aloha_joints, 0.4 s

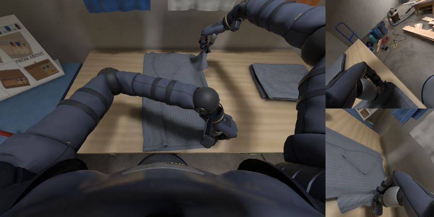R joints 103 31 -118 47 -35 59 117, 707 -231 931, 6 0 -100, 44 90 3, 0, tips 14 40 125, 22 50 126, 4 51 126, -12 47 122, -28 49 109. L joints 74 -5 -88 110 71 -60 12, 234 -213 857, -4 -2 -100, 24 97 -3, 0, tips 15 -43 123, 16 -57 125, 4 -52 124, -12 -49 122, -28 -51 109. Torso joints 596. Base. Head 0 60. Camera 117 0 1290, 50 0 -87, 0 -100 0
[1.295, -0.082, -1.535, 1.923, 1.235, -1.052, 0.203, 0.00, 0.015, -0.043, 0.123, 0.016, -0.057, 0.125, 0.004, -0.052, 0.124, -0.012, -0.049, 0.122, -0.028, -0.051, 0.109, 1.800, 0.539, -2.052, 0.827, -0.610, 1.030, 2.036, 0.00, 0.014, 0.040, 0.125, 0.022, 0.050, 0.126, 0.004, 0.051, 0.126, -0.012, 0.047, 0.122, -0.028, 0.049, 0.109, 0.596, 0.000, 0.000, 0.000, 0.001, 1.049]

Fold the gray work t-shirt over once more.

[1.285, -0.018, -1.522, 2.003, 1.209, -1.035, 0.217, 0.00, 0.018, -0.069, 0.109, 0.019, -0.038, 0.117, 0.005, -0.046, 0.121, -0.012, -0.049, 0.122, -0.027, -0.052, 0.109, 1.827, 0.510, -2.047, 0.866, -0.627, 1.009, 2.055, 0.00, 0.019, 0.076, 0.107, 0.019, 0.031, 0.117, 0.005, 0.041, 0.120, -0.012, 0.047, 0.122, -0.028, 0.049, 0.109, 0.596, 0.000, 0.000, 0.000, 0.001, 1.049]
